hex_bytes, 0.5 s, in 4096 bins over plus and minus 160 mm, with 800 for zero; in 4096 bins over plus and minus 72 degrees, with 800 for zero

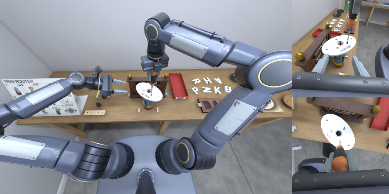R 37 361 359, 0 100 0, 95 0 30, 29. L -125 438 357, 86 47 21, 23 1 -97, 60. Base. Head -3 56. Camera 728, 0 83 55, 100 0 0

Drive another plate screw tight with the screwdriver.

7EF7E780F806806E4AFF880080080080080080073C800800800800800
